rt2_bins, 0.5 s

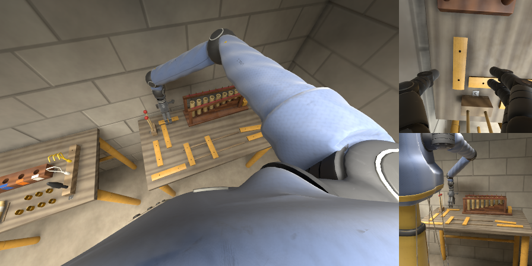R 841 44 82, 1 0 -100, -100 -7 -1, 111, tips 0 -70 177, 15 63 178, -15 63 178. Base. Head -16 58. Camera 125 -22 928, 50 -14 -85, -28 -96 0

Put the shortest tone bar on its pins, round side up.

0 132 128 120 129 126 128 129 128 138 128 128 114 122 128 113 121 128 128 128 128 128
